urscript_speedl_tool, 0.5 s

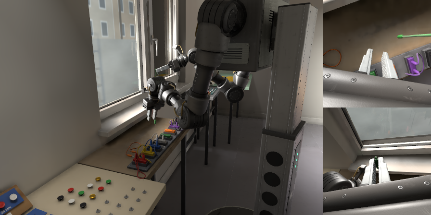R -20 139 1250, -93 36 12, 13 0 99, 8. L -64 389 1169, -17 95 26, 82 -1 57, 22. Base. Camera 1235, -1 27 96, 100 2 0

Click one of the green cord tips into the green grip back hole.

speedl(in_tool([0.000, 0.000, 0.000, 0.00, 0.00, 0.00]), a=5) # right
rq_move(255) # right
speedl(in_tool([0.000, 0.000, 0.000, 0.00, 0.00, 0.00]), a=5) # left
rq_move(204) # left
set_base([0.000, 0.000, 0.000])
